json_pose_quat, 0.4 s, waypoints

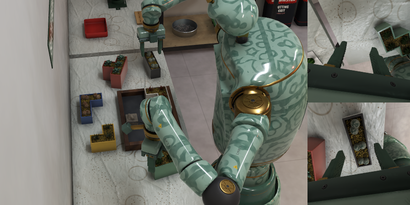R 395 -390 92, 0 -1 -100, -96 -28 0, 64. L 374 298 167, 1 0 -100, -34 -94 0, 51. Base. Camera 374 1191 1191, 0 -75 -66, -100 -1 0
{"right": {"position": [0.395, -0.390, 0.092], "rotation": [0.002, 0.799, -0.602, 0.003], "gripper": 0.064}, "left": {"position": [0.374, 0.298, 0.167], "rotation": [0.001, 0.985, -0.172, 0.004], "gripper": 0.051}, "base": [0.000, 0.000, 0.000]}

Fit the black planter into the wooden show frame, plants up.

{"right": {"position": [0.395, -0.390, 0.091], "rotation": [0.003, 0.799, -0.602, 0.003]}, "left": {"position": [0.355, 0.389, 0.175], "rotation": [-0.003, 0.998, -0.062, 0.000]}}
